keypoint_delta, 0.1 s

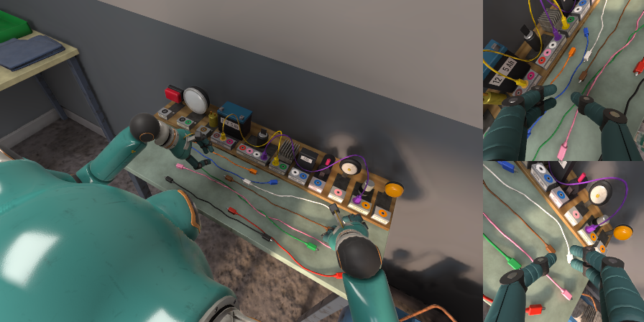R 298 626 299, 29 74 61, 83 -51 22, 20, tips 0 -19 145, 12 18 147, -12 18 146. L -82 627 536, 59 76 28, 2 33 -94, 21, tips 0 20 146, 12 -18 146, -12 -18 146. Base. Camera 729, 4 77 64, 100 -5 0

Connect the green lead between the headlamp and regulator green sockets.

R495492507493516473491519484t500500500i500501500m500500500 L492493509474515494481520486t500500500i500500500m500500501 B500500500
